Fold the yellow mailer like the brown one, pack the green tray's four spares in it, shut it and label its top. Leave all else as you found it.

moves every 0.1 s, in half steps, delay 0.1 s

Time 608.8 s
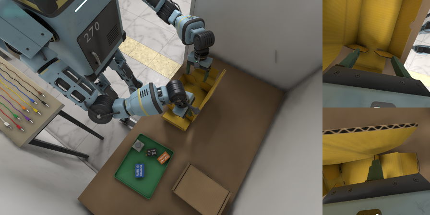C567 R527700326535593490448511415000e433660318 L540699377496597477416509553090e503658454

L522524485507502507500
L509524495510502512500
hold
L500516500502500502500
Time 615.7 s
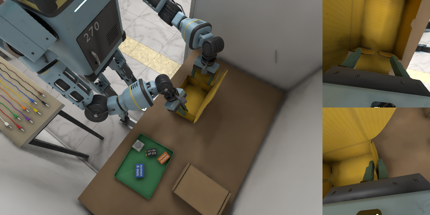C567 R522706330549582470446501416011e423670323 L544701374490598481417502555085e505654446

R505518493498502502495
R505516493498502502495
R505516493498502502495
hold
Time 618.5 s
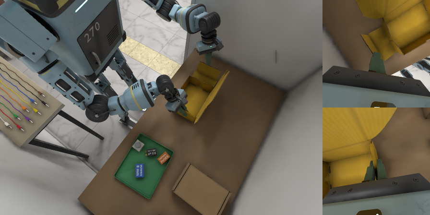C567 R523706329548582468445500416008e423670323 L555689395515594470404507473000e499664466

L509536518480472513500
L508534515480472513500
L503532507483472516500
L498532498487472518500
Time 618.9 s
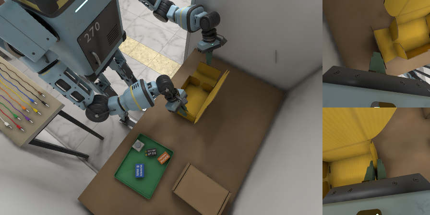C567 R523706329548582468445500416008e423670323 L557696399514590459412493454000e494668469

L495532493489472519500
L495530493489474517500
L499520496494484511500
hold
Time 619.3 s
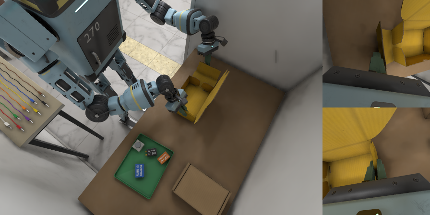C567 R523706329548582468445500416008e423670323 L556702397511588454424478439000e491671467

hold
L500502500500500500500
L501502496498500500511
L503502478493504503500
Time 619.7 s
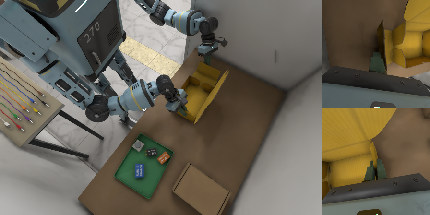C567 R523706329548582468445500416008e423670323 L556702397511588454425477438000e491671467

L502502458487508508535
L496498449485510508500
L487496450485510506520
L480496448483512505500
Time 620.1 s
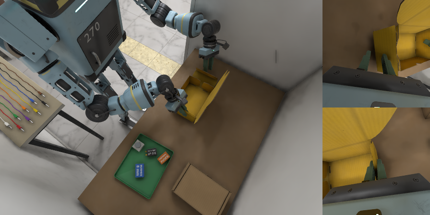C567 R523706329548582468445500417008e423670323 L555702389504584446423468445042e492670462

L474500445481510505500
L470496443487504506500
L466496446497496506497
L469496451504490501500
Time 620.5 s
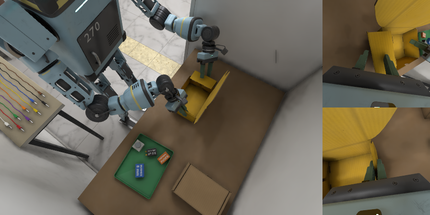C567 R523706329548582468445500417008e423670323 L550700378497578437422459453045e490671456

L472502457510488498500
L484510471516484488500
L498516486519480481495
L507520493519476479500
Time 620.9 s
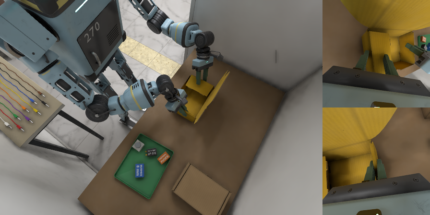C567 R523706329548582468445500417008e423670323 L545701371509583444425469441038e486673452

L508524489517474478495
L512526488515472478500
L512530488512472477490
L518530491509474479500
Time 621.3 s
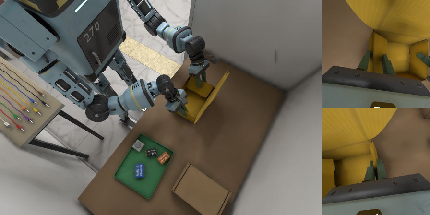C567 R522706329548582467444500417008e423670324 L548704369533585459436489424028e482675449

L516530490507480483490
L517522496504488488475
L512522504503496496500
L508522503
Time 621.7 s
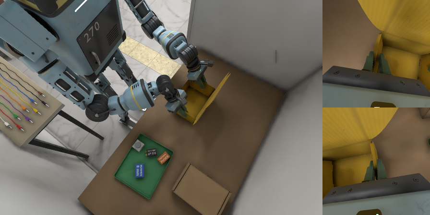C567 R522706328547581466443499418008e423670324 L550706369548582467445499417014e480675447

L508522503
hold
hold
hold
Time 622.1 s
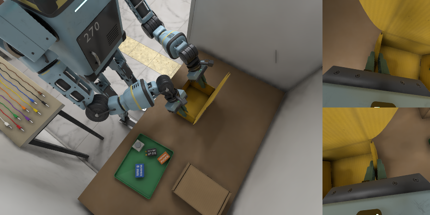C567 R522706328547581466443499418008e423670324 L550706369547582467444499417011e480675448

hold
hold
hold
hold
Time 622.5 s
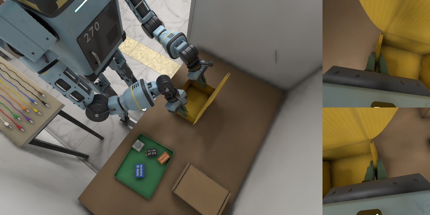C567 R522706328547581466443499418008e423670324 L551706369547582467444499417009e480675448

hold
R504516501502498500508 L510518498502498500508
R507516495502500500510 L513520494502500500510
R508518489502502502505 L517520493502502500504
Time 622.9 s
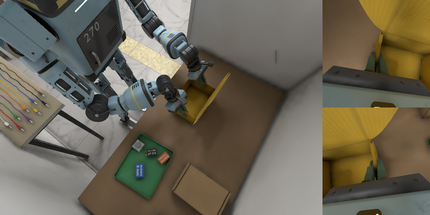C567 R522707328547582467443500418016e423670324 L551707369547582467443499418017e481675447

R509508483 L517508495500504498500
R502518488500502500500e501494496 L510518502
R495534491 L505536507
R495546493 L503544509
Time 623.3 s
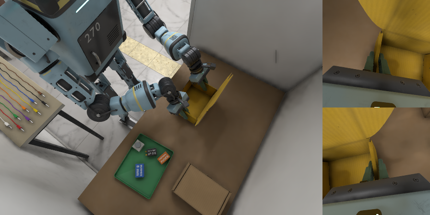C567 R524710327547581466441500419014e424669324 L553710367547581465441499419015e481674447

R495546493 L503544509
R497540495 L505542507
R495550493 L505550509
R495550493 L505550507
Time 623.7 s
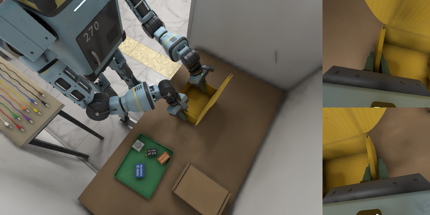C567 R524713327547582467441501419014e424669325 L553714367547582466441499419014e481673446

hold
hold
hold
hold
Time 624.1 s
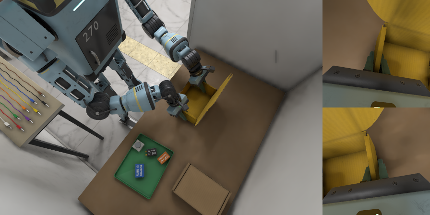C567 R524714327545584469442502419014e425669325 L553715368544583467441499419014e482673445

hold
hold
L509540505
hold
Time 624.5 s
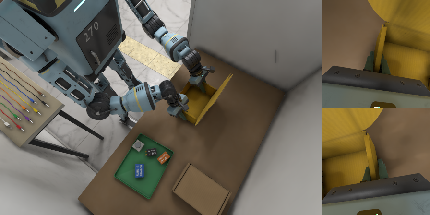C567 R524715327544584470442502419014e425669325 L553715368544584467441499419014e482673445

hold
hold
hold
hold
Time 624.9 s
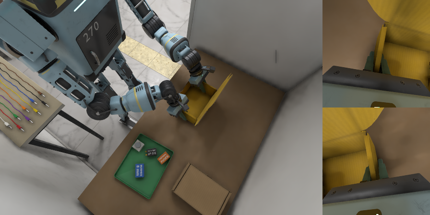C567 R524715327545584470442502419014e425669325 L553715368544584467441499419014e482673445

hold
hold
hold
hold
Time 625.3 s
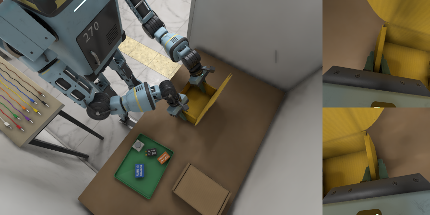C567 R524714327545584469442501419014e425669325 L553715368544583467441500419014e482674445

hold
hold
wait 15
R498518490492502497500 L511520506
R498500488 L513500508499502496500
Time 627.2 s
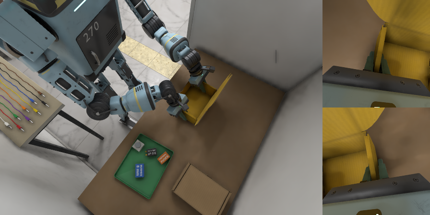C567 R524714327545584469442501419015e425670325 L553715368544584467441499419014e482674445

R498494488 L515494508497502493500
R498496488 L515496508
L507502507
R493506495
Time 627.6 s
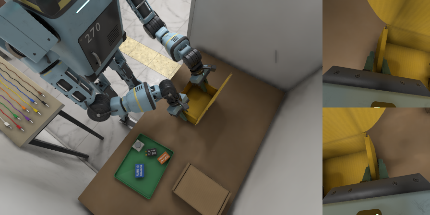C567 R524712326546582466441500419015e424670324 L554712367546582466440500420015e482674446

hold
hold
R495524495 L502524510
R492534497 L502534510
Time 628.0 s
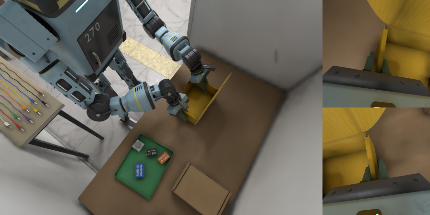C567 R524712326547582466441500419015e424670325 L554713367547581465440500420015e482674447

R492538497 L502538510
R490546497 L500546512
L498546514
R488542498
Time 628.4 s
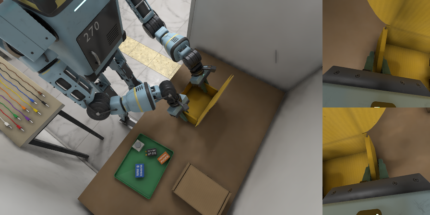C567 R525714325546582467441501419015e425669325 L555714367546582465440500420015e482673445

hold
hold
hold
hold
